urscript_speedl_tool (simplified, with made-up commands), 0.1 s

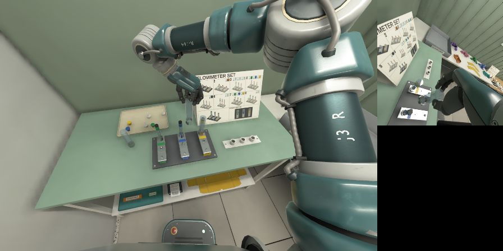R 3 315 390, 1 100 0, 100 -1 -8, 25, tips 15 25 125, 24 63 125, 6 65 125, -10 43 56, -22 42 51. Base. Camera 1476, 0 77 64, 100 0 0

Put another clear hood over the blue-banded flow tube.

speedl(in_tool([0.045, -0.131, -0.023, -0.01, 0.02, -0.51]), a=5)
rq_move(229)
set_thumb([0.000, 0.000, 0.000])
set_index([0.000, 0.000, 0.000])
set_middle([0.000, 0.000, 0.000])
set_ring([0.000, 0.000, 0.000])
set_little([0.000, 0.000, 0.000])
set_base([0.000, 0.000, 0.00])
